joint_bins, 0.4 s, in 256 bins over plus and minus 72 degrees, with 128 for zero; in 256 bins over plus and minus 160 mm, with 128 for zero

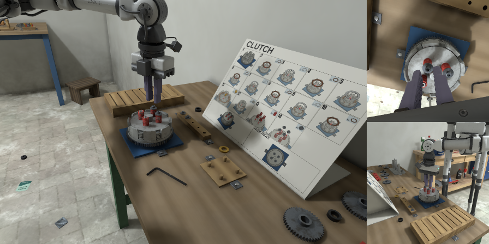R joints -31 101 89 120 -100 -85 -74, 605 -206 123, 0 0 -100, -25 -97 0, 19. Torso joints 622. Base. Camera 71 -459 392, 83 25 -51, 31 -95 5

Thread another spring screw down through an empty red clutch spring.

135 128 130 117 128 128 111 43 128 128 128 128
